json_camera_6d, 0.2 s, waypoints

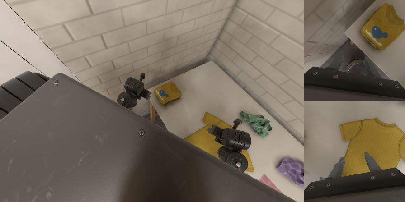R 363 180 646, 17 15 97, 87 44 -22, 60. L -50 -40 757, 18 16 97, 87 44 -23, 60. Base. Head 29 63. Camera 1591, 0 -45 -89
{"right": {"position": [0.363, 0.180, 0.646], "rotation": [0.465, -0.883, 0.059, 0.869, 0.443, -0.222], "gripper": 0.060}, "left": {"position": [-0.050, -0.040, 0.757], "rotation": [0.464, -0.884, 0.061, 0.868, 0.440, -0.229], "gripper": 0.060}, "base": [0.000, 0.000, 0.000], "head": [0.513, 1.105]}

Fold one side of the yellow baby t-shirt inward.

{"right": {"position": [0.363, 0.180, 0.646], "rotation": [0.459, -0.886, 0.067, 0.873, 0.435, -0.222], "gripper": 0.060}, "left": {"position": [-0.051, -0.040, 0.756], "rotation": [0.459, -0.885, 0.072, 0.873, 0.434, -0.224], "gripper": 0.060}, "base": [0.000, 0.000, -0.123], "head": [0.513, 1.105]}
